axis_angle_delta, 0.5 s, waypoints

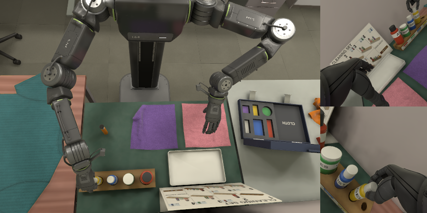R 700 -245 929, 0 -1 -100, 99 12 0, 16, tips 13 23 105, 21 52 106, 6 51 106, -9 35 47, -18 35 42. L 475 237 991, 10 -1 -100, -99 14 -10, 81, tips 13 10 103, 18 -89 104, 3 -90 105, -11 -90 102, -24 -88 86. Base. Camera 718 -54 1814, -36 11 -93, 5 99 9

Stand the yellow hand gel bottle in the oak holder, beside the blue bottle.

right position: 0.1 0.0 -3.5; rotation: -0.99 0.01 -0.11 0.1; gripper: 0.1; thumb: 0.4 2.3 -0.9; index: -0.3 -1.3 -0.5; middle: -0.1 -1.2 -0.6; ring: 0.0 0.1 -0.1; little: 0.0 0.0 0.0
left position: 0.0 0.0 0.0; rotation: 0.89 -0.46 -0.03 0.1
base: 0.0 0.0 0.0
